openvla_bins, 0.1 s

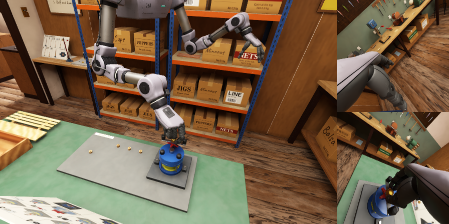R 23 102 661, 1 87 49, 75 31 -58, 22, tips 15 28 124, 22 65 125, 5 65 125, -11 40 65, -27 38 59. L 485 -321 1001, -4 84 54, -83 -33 45, 96, tips 15 12 123, 26 -105 124, 5 -106 125, -16 -106 122, -40 -102 103. Base. Camera 612, 4 -84 -55

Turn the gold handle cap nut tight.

128 129 129 130 112 118 33 128 128 128 128 128 128 128 128 128 128 128 128 128 128 128 128 128 128 128 128 128 255 128 128 128 128 128 128 128 128 128 128 128 128 128 128 128 128 128 128
